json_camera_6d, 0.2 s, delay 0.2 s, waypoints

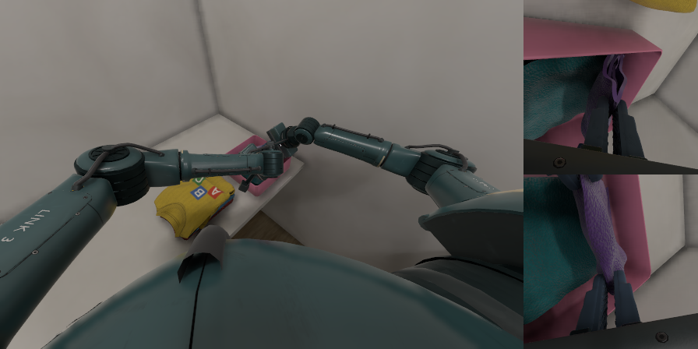R 20 -105 679, -53 10 84, -53 -81 -24, 9. L -48 -46 626, -34 -9 94, -61 -74 -29, 7. Base. Head -14 50. Camera 1334, 0 -64 -77
{"right": {"position": [0.020, -0.105, 0.679], "rotation": [-0.662, 0.572, -0.484, -0.527, -0.815, -0.241], "gripper": 0.009}, "left": {"position": [-0.048, -0.046, 0.626], "rotation": [-0.719, 0.666, -0.199, -0.606, -0.740, -0.292], "gripper": 0.007}, "base": [0.000, 0.000, 0.000], "head": [-0.245, 0.873]}

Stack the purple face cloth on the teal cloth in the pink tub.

{"right": {"position": [0.031, -0.093, 0.683], "rotation": [-0.661, 0.574, -0.484, -0.528, -0.814, -0.244], "gripper": 0.006}, "left": {"position": [-0.038, -0.034, 0.630], "rotation": [-0.718, 0.667, -0.199, -0.606, -0.740, -0.293], "gripper": 0.006}, "base": [0.000, 0.000, 0.000], "head": [-0.245, 0.873]}
